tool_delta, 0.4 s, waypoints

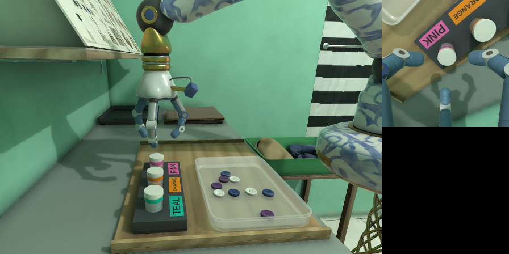R -73 176 514, 0 100 1, -89 0 -45, 66, tips 0 -39 142, 36 21 143, -36 21 143. Base. Camera 1092, 1 28 96, 100 -2 0

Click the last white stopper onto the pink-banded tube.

R521442451500500500554t500469505i525514503m475514503 B500500500
